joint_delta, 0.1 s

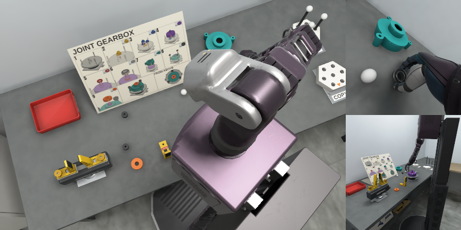R joints 5 61 -75 65 -25 -30 147, 249 -491 14, 0 0 -100, 71 -70 0, 39, tips 12 11 105, 20 62 106, 6 64 106, -8 34 56, -18 33 49. Torso joints 926. Base. Camera 25 157 1207, 22 -23 -95, -73 -69 0

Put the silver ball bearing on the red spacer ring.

R500500500500500500500484t501507499i500498499m500496499r500500499l501499501 B500500500
